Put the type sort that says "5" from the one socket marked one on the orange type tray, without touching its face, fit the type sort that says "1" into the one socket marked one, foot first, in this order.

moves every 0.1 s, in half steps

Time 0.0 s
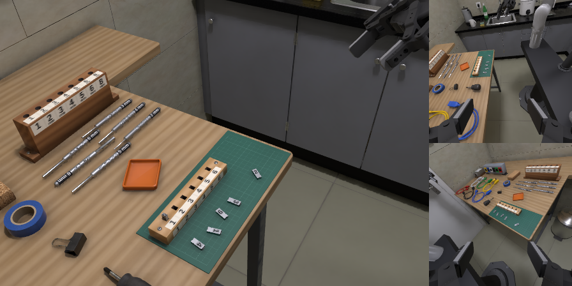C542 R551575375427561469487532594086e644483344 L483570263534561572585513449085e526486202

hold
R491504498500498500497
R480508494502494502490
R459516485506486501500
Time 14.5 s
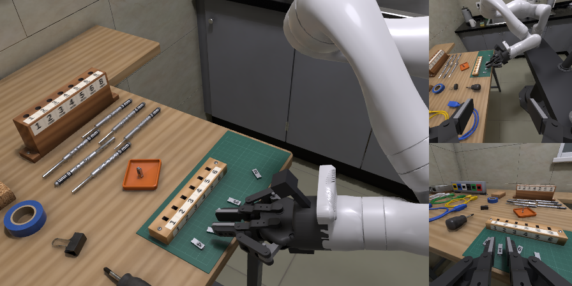C542 R498624342407525525526501597018e534557372 L483570263534561572585513449085e526486202

R502506498e501488451
R502502500502504500500
hold
L500500500
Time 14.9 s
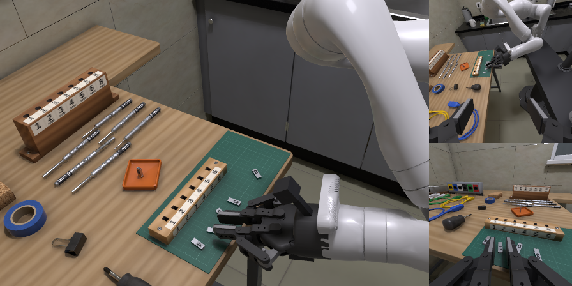C542 R498625342407524529530500595018e534555366 L483570263534561572585513449085e526486202

hold
R498504500e501496494
R498508500e502494487
R500510500e501496484
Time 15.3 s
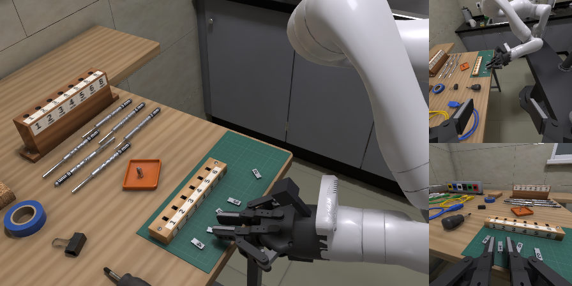C542 R498626342407524529530500595018e534555364 L483570263534561572585513449085e526486202

R500512500e501496482
R500512500e503494483
R500508498e503492483
hold
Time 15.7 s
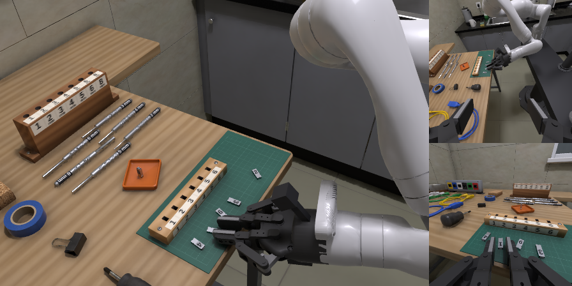C542 R498628341407524529530500595018e535553360 L483570263534561572585513449085e526486202

hold
hold
R500500502500500500490
hold
hold
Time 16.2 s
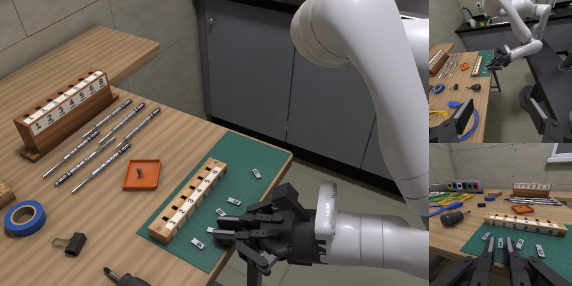C542 R498628342407524529530500595018e535553360 L483570263534561572585513449085e526486202

hold
hold
hold
hold
R500500500500500500497
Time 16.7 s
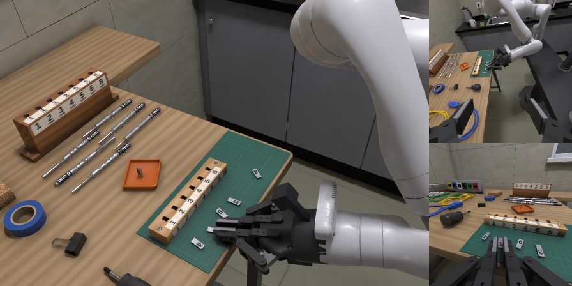C542 R498628342407524529530500595008e535553360 L483570263534561572585513449085e526486202

hold
hold
R500496500e505488493
R500490500500502498500e510474488
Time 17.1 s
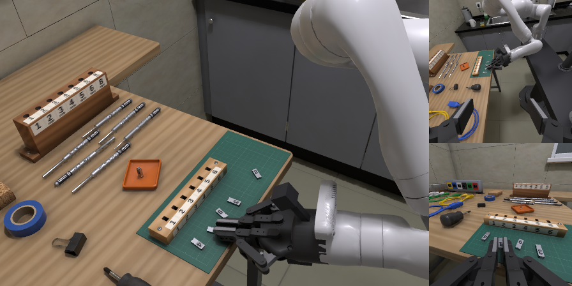C542 R498628342407524529530500595007e535552360 L483570263534561572585513449085e526486202

R498482498497506494500e517456493
R497474496494512491500e524442496
R496472499493518485500e534426496
R496474499492524481500e540420496
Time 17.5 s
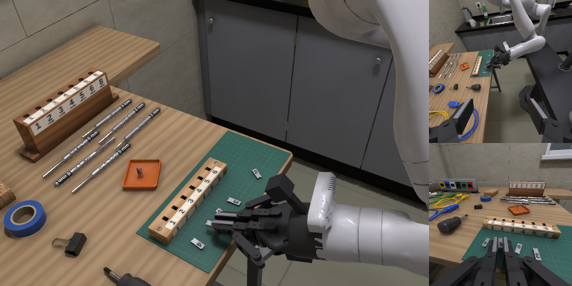C542 R497623342412531536538501592007e540540358 L483570263534561572585513449085e526486202

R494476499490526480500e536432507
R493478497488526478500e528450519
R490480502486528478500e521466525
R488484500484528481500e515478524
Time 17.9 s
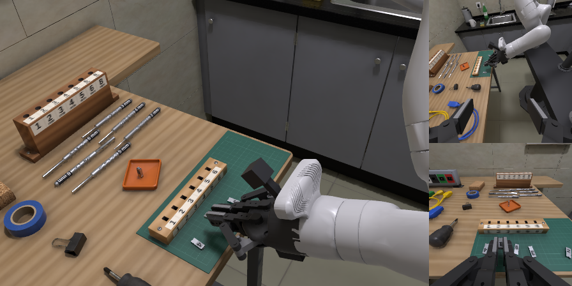C542 R496618341427547549556501583007e547529361 L483570263534561572585513449085e526486202

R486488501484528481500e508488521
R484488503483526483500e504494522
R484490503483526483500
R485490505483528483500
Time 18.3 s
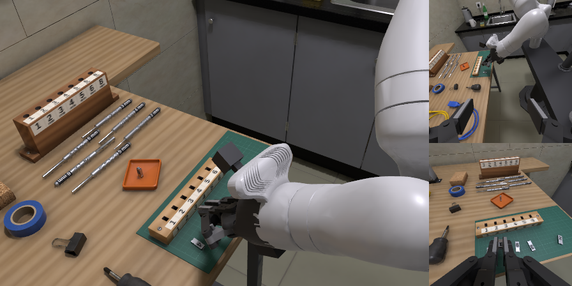C542 R493615342446563555573502569007e548527365 L483570263534561572585513449085e526486202

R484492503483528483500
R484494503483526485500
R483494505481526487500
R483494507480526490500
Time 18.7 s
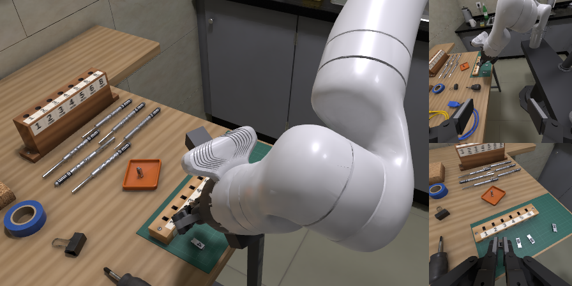C542 R489614343466576555586501552007e547529367 L483570263534561572585513449085e526486202

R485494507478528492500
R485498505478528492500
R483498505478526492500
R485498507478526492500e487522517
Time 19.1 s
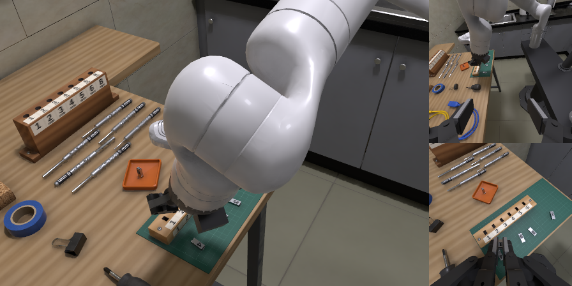C542 R485613344482587547595503532007e545532370 L483570263534561572585513449085e526486202

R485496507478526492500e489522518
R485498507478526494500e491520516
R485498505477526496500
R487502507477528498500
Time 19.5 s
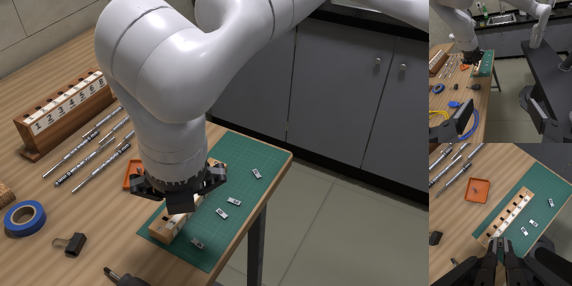C542 R482612345494594533599502512007e543536374 L483570263534561572585513449085e526486202

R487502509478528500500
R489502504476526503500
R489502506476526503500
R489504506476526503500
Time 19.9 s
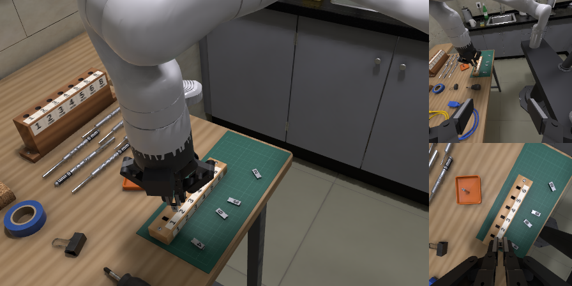C542 R480612347499599517599503490007e543538381 L483570263534561572585513449085e526486202

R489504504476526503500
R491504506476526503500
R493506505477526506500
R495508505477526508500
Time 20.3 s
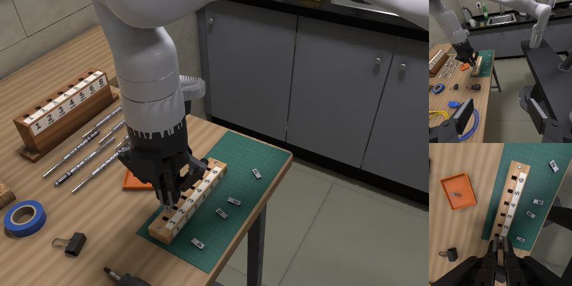C542 R477614348497600499595502469007e545540392 L483570263534561572585513449085e526486202

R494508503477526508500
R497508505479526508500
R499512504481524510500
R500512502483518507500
